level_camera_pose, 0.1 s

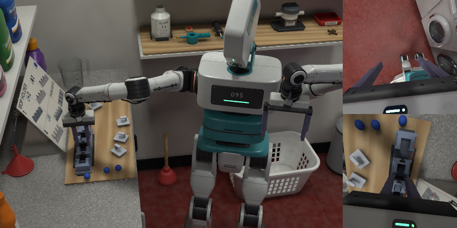R -395 1261 1437, 0 100 0, -99 0 -13, 35. L 394 1030 1220, 0 100 0, -98 0 19, 128. Base. Camera 1312, -1 61 79, 100 1 0
R401815609500600500401500487035 L598758555500600500402500519128 B500500500

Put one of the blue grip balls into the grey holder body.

R404810606500600500401500487035 L599758555
